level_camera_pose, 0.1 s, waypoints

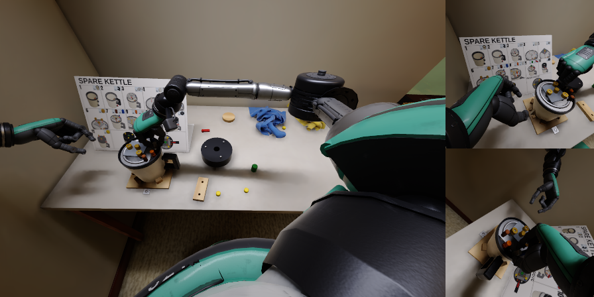R -219 405 343, -5 100 5, -99 -4 -17, 8, tips 14 29 124, 16 60 126, 6 44 63, -10 43 56, -22 42 51. L -409 375 312, 64 77 -3, -5 1 -100, 20, tips 15 -23 125, 15 -71 125, 6 -43 74, -10 -40 66, -21 -39 60. Base. Head -32 48. Camera 566, 2 78 63, 100 -3 0
R445601336495600505401496483008t500500500i500500500m500500500r500500500l500500500 L398594328564577497495501400020t500500500i500500500m500500500r500500500l500500500 B500500500 E500500

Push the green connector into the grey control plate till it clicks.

R445598336495600505401496483015t501497500i499508500m500499508r500498507l501498506 L398594328565576497495501400019r500500499l499500500 E503499
